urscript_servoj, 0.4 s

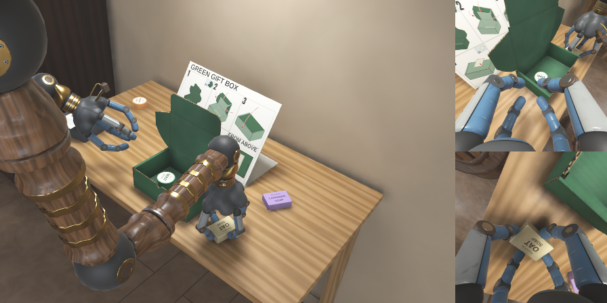R joints 29 7 -38 89 2 -92 20, 601 -215 26, 6 -3 -100, 98 -21 6, 76, tips 0 -46 179, 36 0 177, -1 49 179, -32 0 176. L joints 52 -11 -29 107 48 -82 60, 596 180 159, 53 -63 -57, -28 -76 58, 43, tips 0 31 179, 31 0 178, 0 -31 178, -31 0 179. Torso joints 576. Base. Camera -106 -717 943, 65 47 -60, 62 -78 7
servoj([0.5144, 0.1267, -0.6548, 1.5598, 0.0406, -1.6030, 0.3534]) # right
rq_move(156) # right
set_thumb([0.000, -0.046, 0.179]) # right
set_index([0.036, 0.000, 0.177]) # right
set_middle([-0.001, 0.049, 0.179]) # right
set_ring([-0.032, 0.000, 0.176]) # right
servoj([0.9088, -0.1908, -0.5028, 1.8750, 0.8331, -1.4304, 1.0523]) # left
rq_move(199) # left
set_thumb([0.000, 0.031, 0.179]) # left
set_index([0.031, 0.000, 0.178]) # left
set_middle([0.000, -0.031, 0.178]) # left
set_ring([-0.031, 0.000, 0.179]) # left
set_torso([0.576])
set_base([0.000, 0.000, 0.0000])

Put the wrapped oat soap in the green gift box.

servoj([0.5146, 0.1263, -0.6540, 1.5666, 0.0405, -1.6094, 0.3527]) # right
rq_move(175) # right
set_thumb([0.000, -0.023, 0.170]) # right
set_index([0.014, 0.000, 0.166]) # right
set_middle([0.000, 0.017, 0.166]) # right
set_ring([-0.013, 0.001, 0.167]) # right
servoj([0.9081, -0.1920, -0.5027, 1.8756, 0.8323, -1.4300, 1.0521]) # left
set_index([0.031, 0.000, 0.179]) # left
set_middle([0.000, -0.031, 0.179]) # left
set_base([0.000, 0.000, -0.0001])
